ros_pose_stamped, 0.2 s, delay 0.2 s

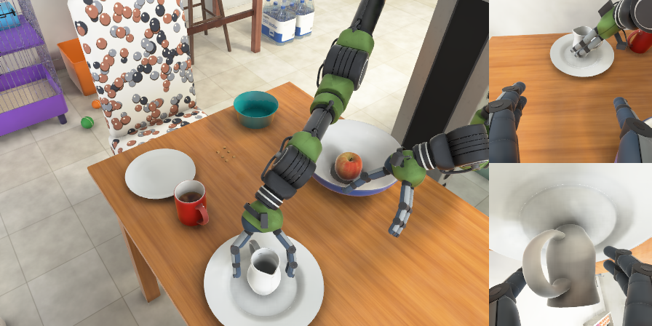R 814 156 62, 36 55 -75, -84 55 0, 99, tips 0 -59 145, 12 57 147, -12 57 147. L 561 214 151, 74 -1 -67, -10 -99 -9, 126, tips 0 75 145, 12 -74 147, -12 -74 147. Camera 1133 496 840, -43 -57 -70, -80 60 1
right_pose: {position: {x: 0.8144, y: 0.1560, z: 0.0616}, orientation: {x: -0.445, y: 0.823, z: 0.167, w: 0.310}}
right_gripper: {position: 0.0989}
right_thumb: {thumb_x: 0.0000, thumb_y: -0.0588, thumb_z: 0.1453}
right_index: {index_x: 0.0115, index_y: 0.0569, index_z: 0.1466}
right_middle: {middle_x: -0.0115, middle_y: 0.0574, middle_z: 0.1467}
left_pose: {position: {x: 0.5608, y: 0.2144, z: 0.1510}, orientation: {x: -0.911, y: 0.066, z: -0.407, w: 0.022}}
left_gripper: {position: 0.1261}
left_thumb: {thumb_x: 0.0000, thumb_y: 0.0751, thumb_z: 0.1454}
left_index: {index_x: 0.0115, index_y: -0.0741, index_z: 0.1465}
left_middle: {middle_x: -0.0115, middle_y: -0.0741, middle_z: 0.1465}

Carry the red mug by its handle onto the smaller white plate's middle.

right_pose: {position: {x: 0.8117, y: 0.1519, z: 0.0766}, orientation: {x: -0.445, y: 0.823, z: 0.167, w: 0.310}}
right_gripper: {position: 0.0987}
right_thumb: {thumb_x: 0.0000, thumb_y: -0.0585, thumb_z: 0.1451}
right_index: {index_x: 0.0115, index_y: 0.0581, index_z: 0.1465}
right_middle: {middle_x: -0.0115, middle_y: 0.0580, middle_z: 0.1465}
